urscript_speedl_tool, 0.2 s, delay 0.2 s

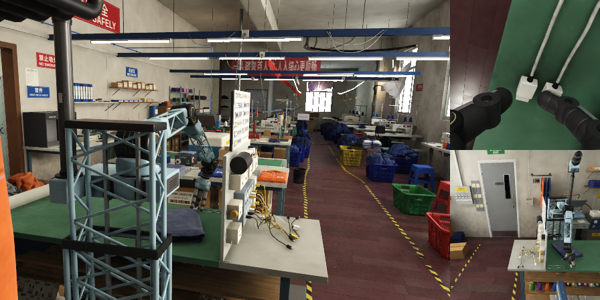R -163 659 1983, -28 96 2, 6 4 -100, 27, tips 0 -26 176, 30 125 157, 0 24 178, -30 127 155. Base. Camera 702, 0 15 99, 100 -3 0

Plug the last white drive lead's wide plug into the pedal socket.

speedl(in_tool([-0.010, -0.016, 0.001, -0.35, -0.07, 0.46]), a=5)
rq_move(209)
set_thumb([0.000, 0.000, 0.000])
set_index([0.000, 0.000, 0.000])
set_middle([0.000, 0.000, 0.000])
set_ring([0.000, -0.005, 0.006])
set_base([0.000, 0.000, 0.00])
